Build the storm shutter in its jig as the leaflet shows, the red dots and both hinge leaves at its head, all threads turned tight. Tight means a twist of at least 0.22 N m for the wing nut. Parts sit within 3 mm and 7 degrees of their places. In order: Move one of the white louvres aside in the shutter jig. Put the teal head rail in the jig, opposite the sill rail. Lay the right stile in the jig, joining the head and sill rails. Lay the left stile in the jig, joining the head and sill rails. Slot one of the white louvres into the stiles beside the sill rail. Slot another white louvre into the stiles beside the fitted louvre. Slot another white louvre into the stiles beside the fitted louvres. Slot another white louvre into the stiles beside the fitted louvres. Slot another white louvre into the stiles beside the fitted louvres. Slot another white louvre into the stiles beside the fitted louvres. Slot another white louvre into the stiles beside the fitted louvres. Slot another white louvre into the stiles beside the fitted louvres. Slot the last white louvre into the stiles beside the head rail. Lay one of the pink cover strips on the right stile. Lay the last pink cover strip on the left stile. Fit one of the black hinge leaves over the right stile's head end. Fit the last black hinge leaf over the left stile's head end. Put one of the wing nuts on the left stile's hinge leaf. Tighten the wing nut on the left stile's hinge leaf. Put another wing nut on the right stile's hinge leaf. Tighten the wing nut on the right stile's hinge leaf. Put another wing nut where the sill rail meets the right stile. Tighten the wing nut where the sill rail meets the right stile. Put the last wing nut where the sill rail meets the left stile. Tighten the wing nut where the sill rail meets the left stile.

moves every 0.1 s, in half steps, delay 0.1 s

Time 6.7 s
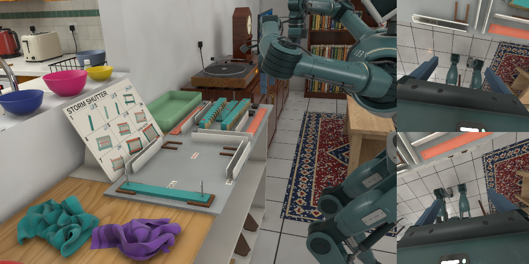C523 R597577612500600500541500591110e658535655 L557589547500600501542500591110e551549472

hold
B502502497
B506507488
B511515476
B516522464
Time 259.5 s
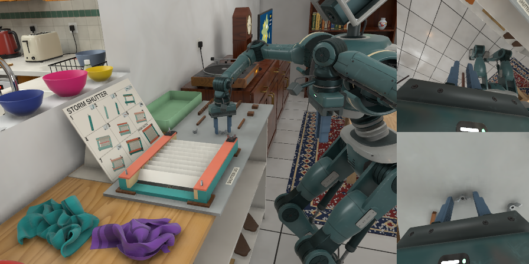C523 R518651596499600499403499476043e564574653 L572595449500600500500500600018e623568400

R500500500500500500464
hold
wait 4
R499492497500498500500
R500482493500494500500
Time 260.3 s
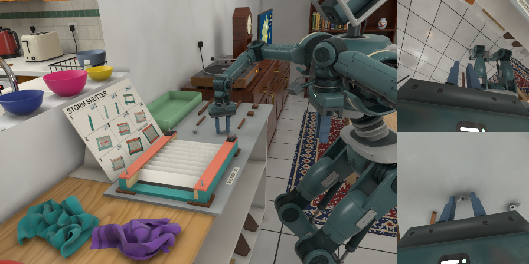C523 R518651596500600499403499476035e564574653 L572595449500600500500500600018e623568400

R499468483500480500500
R497458470500464500500
R495452455501448498500e471478478
R495448443501436498500e464474467
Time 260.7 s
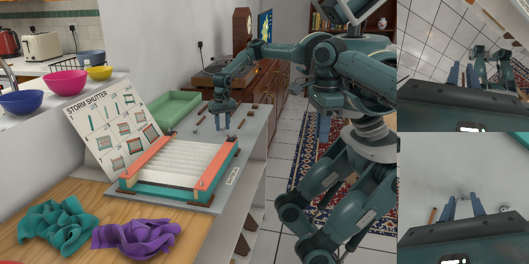C523 R518645593499600499407499462035e563572652 L572595449500600500500500600018e623568400

R495446439500430500500
R495448439500428500500
R493450438500428500500
R493456438500428500500
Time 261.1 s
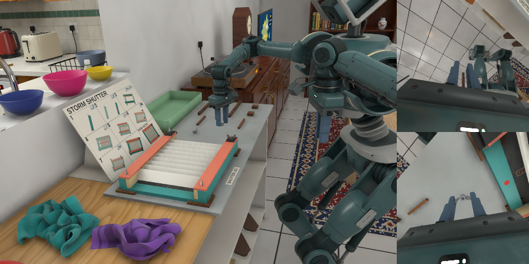C523 R517633580500600500437500423035e555567645 L572595449500600500500500600018e623568400

R493466438500428500500
R493478438500428500500
R493490438500428500500e469490451
R494496436499428502500
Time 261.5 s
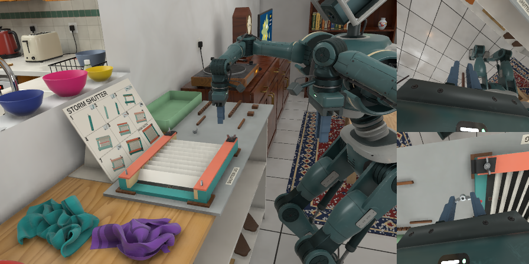C523 R515626567500600501484501401035e548565635 L572595449500600500500500600018e623568400

R495498439499428502500
R495500439500428500500
R493502438500426500500
R493500438500428500500
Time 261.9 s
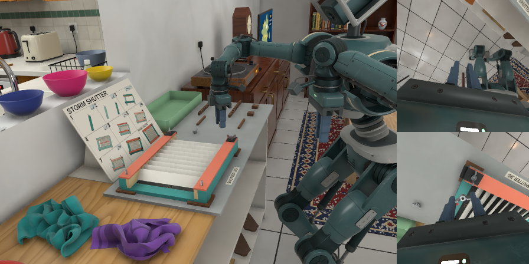C523 R514625554499600501537501407035e542564624 L572595449500600500500500600018e623568400

R495500439500428500500
R495500439498428499500
R493500438498428499500
R493500438499428502500
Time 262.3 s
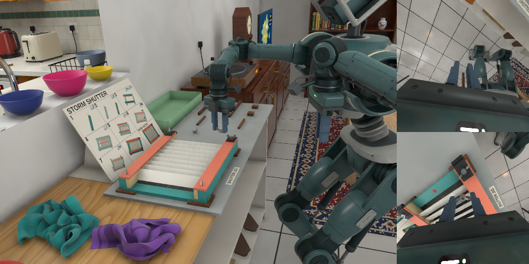C523 R513626541500600501579501439035e537565612 L572595449500600500500500600018e623568400

R493500438499428502500
R493500438500428500500
R493500438500428500500
R495500439499428502500
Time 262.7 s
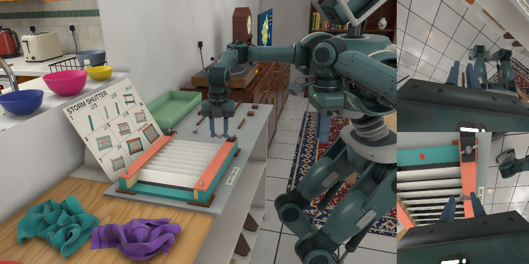C523 R512625528499600500599501487035e535566599 L572595449500600500500500600018e623568400

R495500443499432502500
R494500448500438500500
R496500460500452500500
R498500476500470500500
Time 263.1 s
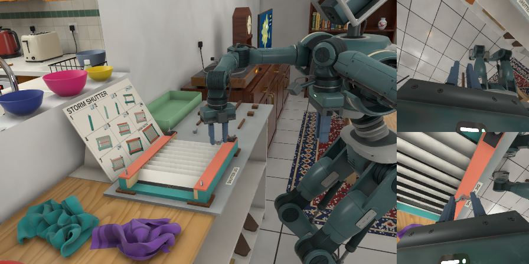C523 R510625515499600500593501536035e535567587 L572595449500600500500500600018e623568400

R498500487499486502500
hold
R500500500
hold
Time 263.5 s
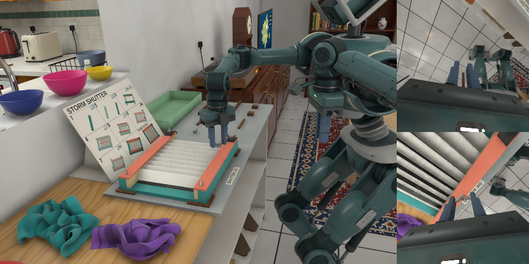C523 R510625512499600500587501549035e535568584 L572595449500600500500500600018e623568400

hold
hold
R499500502501500498500
hold
hold
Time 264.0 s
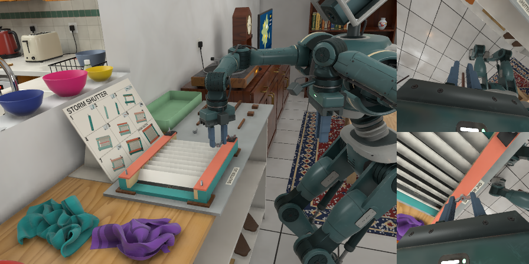C523 R510625512499600500587501549035e535568584 L572595449500600500500500600018e623568400

hold
B501501500
B503505500
B505512500
B508519500
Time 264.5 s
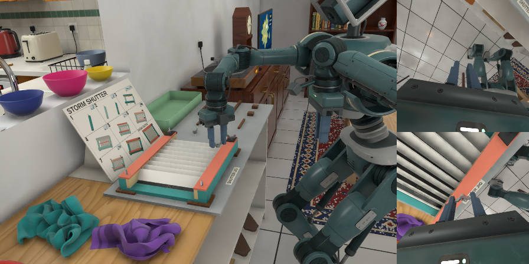C523 R509625511499600500587501549035e535568583 L572595447500600500500500600018e623568399

R499500497 B511525500
B513529500
B515533500
B516535500
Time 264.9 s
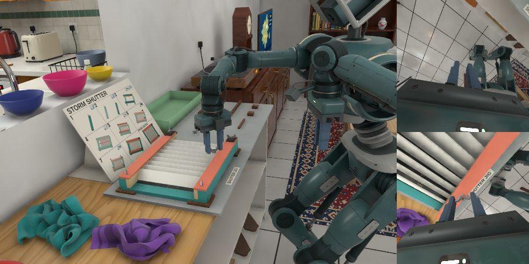C523 R505625499499600500587501549035e531568573 L568595436500600500500500600018e619568389

B516536500
B515535500
B515533500
B514531500
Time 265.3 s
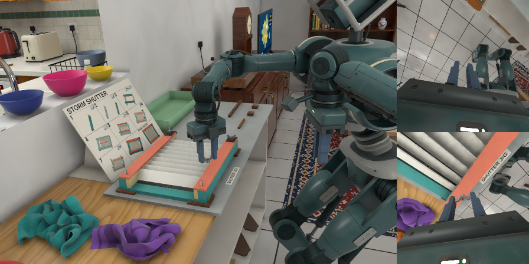C523 R500625484499600500587501549035e526568557 L562595420500600500500500600018e614568374

B512528500
B510523500
B508517500
B505510500
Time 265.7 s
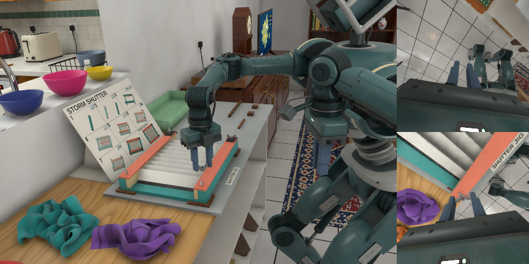C523 R496625472499600500587501549035e521568545 L558595409500600500500500600018e610568361

hold
hold
hold
hold
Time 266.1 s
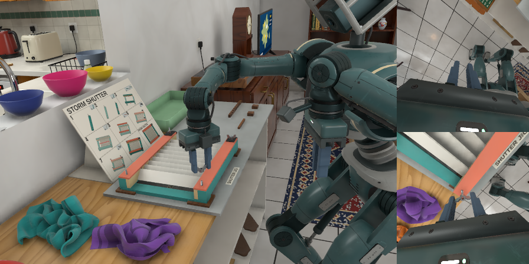C523 R495625471499600500587501549035e520568542 L558595407500600500500500600018e609568359

hold
hold
R500506500
R498514499
R498522499
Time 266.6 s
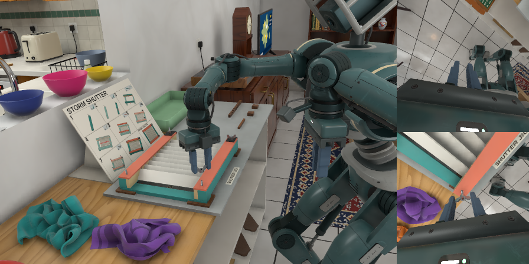C523 R495626471499600500587501549035e520568542 L558595407500600500500500600018e609568359

R498524499
R498522499
R501516498
R501508498
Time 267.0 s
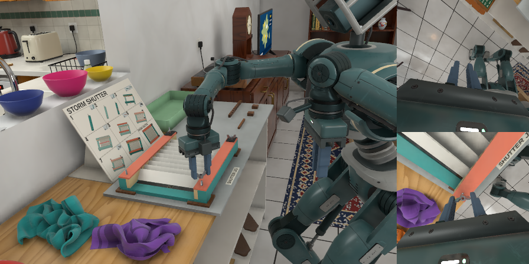C523 R495631470499600500587501549035e520570542 L558595407500600500500500600018e609568359

hold
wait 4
R502500501
hold
hold
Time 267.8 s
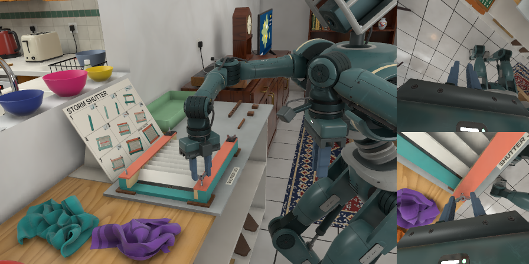C523 R495631470499600500587501549035e520571541 L558595407500600500500500600018e609568359

hold
R500500496
R501500491
hold
hold
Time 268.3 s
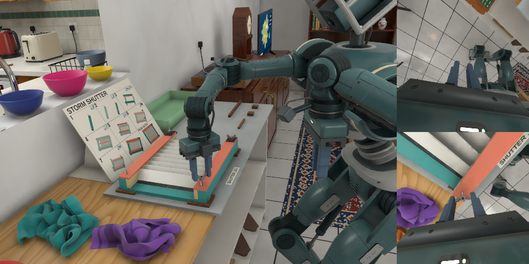C523 R495631469499600500587501549035e521571541 L558595407500600500500500600018e609568359

hold
R500502500
R500504500
R500508500
R500512500
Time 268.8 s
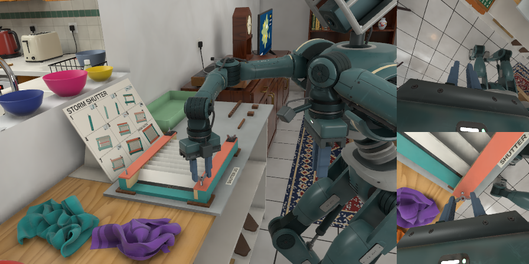C523 R495632469499600500587501549035e521571540 L558595407500600500500500600018e609568359

R500514500
R500518500
R500514500
R500510500
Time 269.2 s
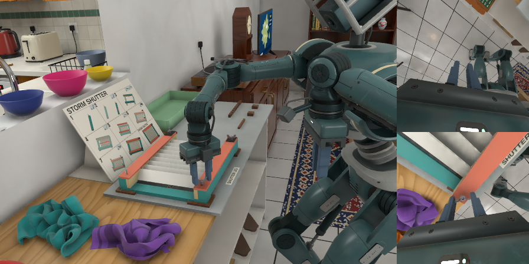C523 R495635469499600500587500549035e521573540 L558595407500600500500500600018e609568359

hold
hold
R500504500500546500500
R500504500499592502500
R500504500499614502500
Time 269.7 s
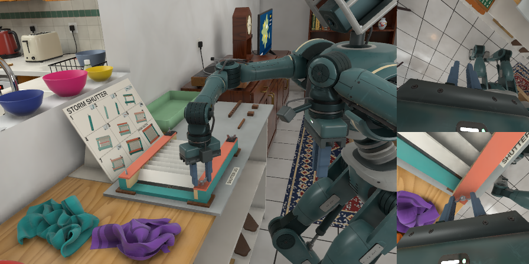C523 R495635469500600500592500538035e521573540 L558595407500600500500500600018e609568359

R500504500499616502500
R501504498500618500500
R500504500500616500500
R500504500500616500500
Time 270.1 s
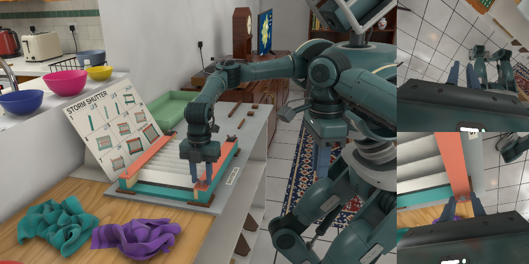C523 R495636469500600500590500457035e521573540 L558595407500600500500500600018e609568359

R500504500500608500510
R501504498500568500509
R501502498500526500500
hold
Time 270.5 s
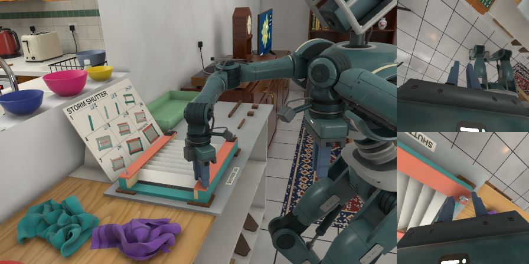C523 R495636469500600500542500409043e521573540 L558595407500600500500500600018e609568359

R502498501
R512494507
R523488509
R531490500
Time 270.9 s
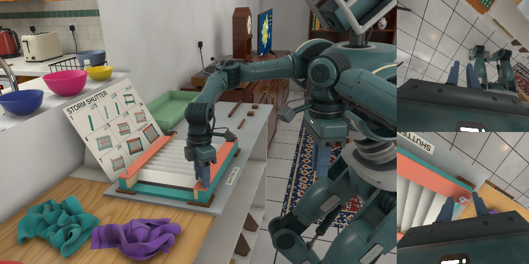C523 R496636470500600500540500408044e521573541 L558595407500600500500500600018e609568359

R532496482
R529500464
R520500451
R496500456
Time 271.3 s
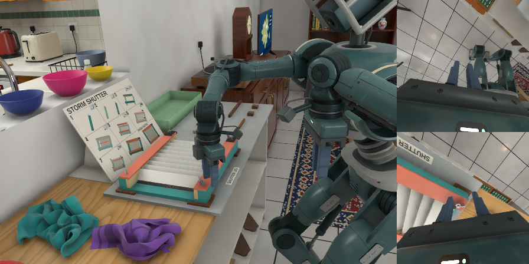C523 R502634467500600500540500408044e521572540 L558595407500600500500500600018e609568359

R470500465
R454502479
R451502489
R457502516
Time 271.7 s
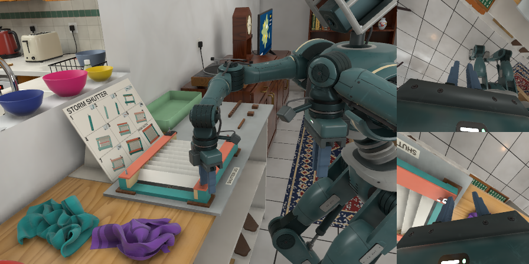C523 R498634459500600500540500408044e523573530 L558595407500600500500500600018e609568359

R473500542
R498500550
R525502541
R546502525502500501500
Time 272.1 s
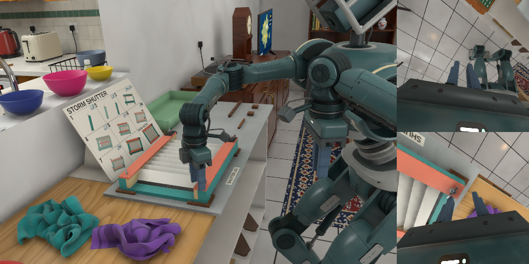C523 R493634465500600499540500408043e522573535 L558595407500600500500500600018e609568359

R553500513
R545500483
R527500458
R499500451
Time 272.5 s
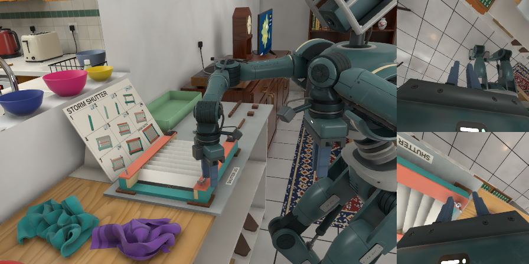C523 R502635467499600500540501408044e521572540 L558595407500600500500500600018e609568359

R474500458
R454500475
R448500490
R455500517
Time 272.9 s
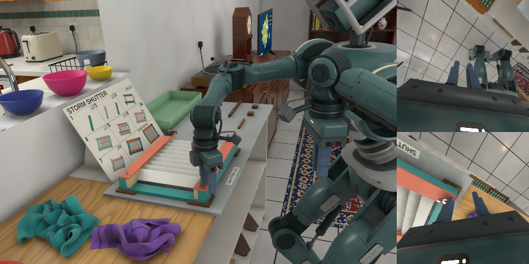C523 R498635459500600501540501408044e523573530 L558595407500600500500500600018e609568359

R473502542
R499502548
R525502541
R546500528
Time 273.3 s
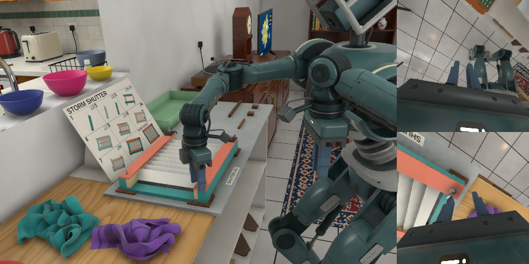C523 R493635464499600500540500408043e522573534 L558595407500600500500500600018e609568359

R553500513
R545500483
R529500456
R501500452
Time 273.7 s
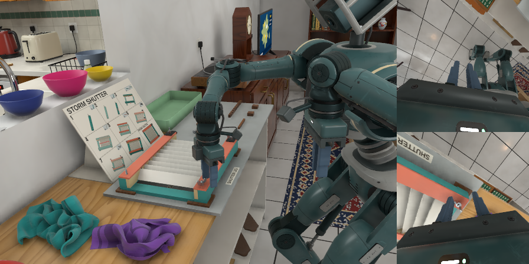C523 R502635467499600500540501408044e521572540 L558595408500600500500500600018e609568359

R475500459
R456500476
R449500488
R455502517
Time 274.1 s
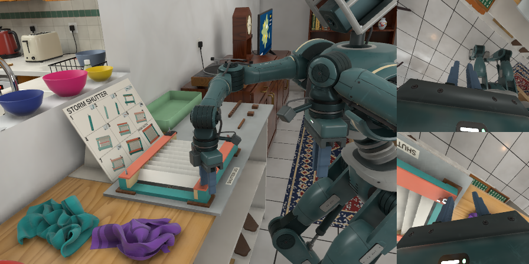C523 R498635459500600500540500408044e523573530 L558595407500600500500500600018e609568359

R473502542
R498500550
R524500542
R546500528
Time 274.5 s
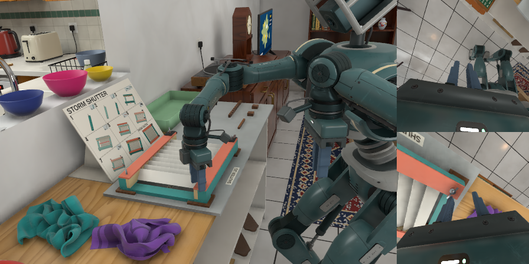C523 R493635464499600500540500408043e522573534 L558595407500600500500500600018e609568359

R553502513
R545502483
R527500458
R501500452
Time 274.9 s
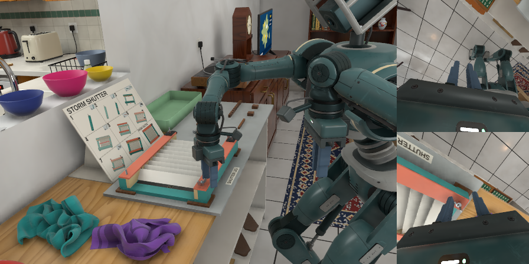C523 R502635467499600500540501408044e521573540 L558595408500600500500500600018e609568359

R476500458
R455500473
R449500488
R455500517
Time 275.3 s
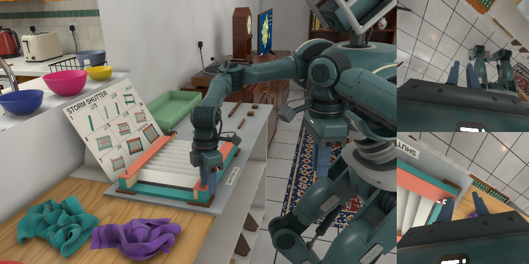C523 R499635459500600501540501408044e523573530 L558595407500600500500500600018e609568359

R470500542
R498500550
R525500541
R544502524
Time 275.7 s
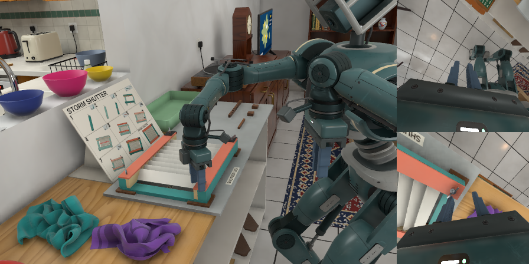C523 R493635465499600500540500408043e522573535 L558595407500600500500500600018e609568359

R544502512
R509504508
R472506511
R469506509
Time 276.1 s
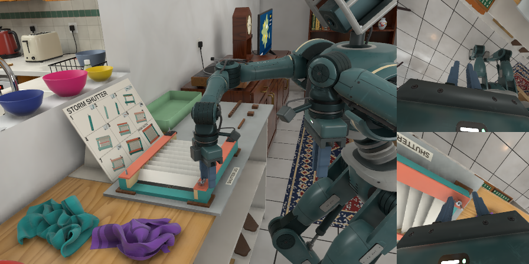C523 R499635468499600500540501408044e521573541 L558595407500600500500500600018e609568359

hold
hold
R500500500500500500477
hold
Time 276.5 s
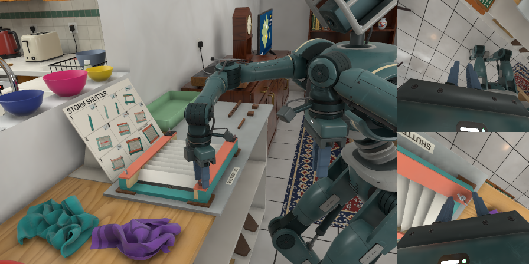C523 R495636469499600500540500408044e521574540 L558595407500600500500500600018e609568359

hold
hold
hold
hold
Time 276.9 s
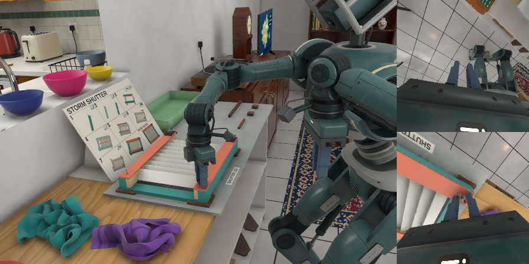C523 R495636469500600500540500408021e521574540 L558595407500600500500500600018e609568359

R500500500500508500500
R500500500500548500500
R500500500500590500500
R500500500500610500500
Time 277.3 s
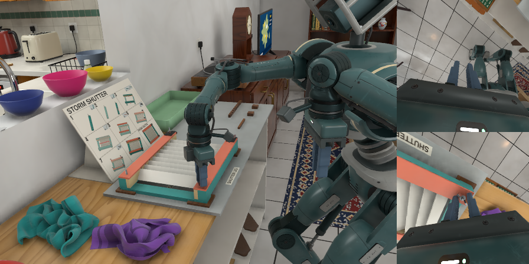C523 R495636469500600500527500404021e521574540 L558595407500600500500500600018e609568359

R501500498500606500500
R501500498500570500497e500492500
R501500498500526500508 Le500500500
hold
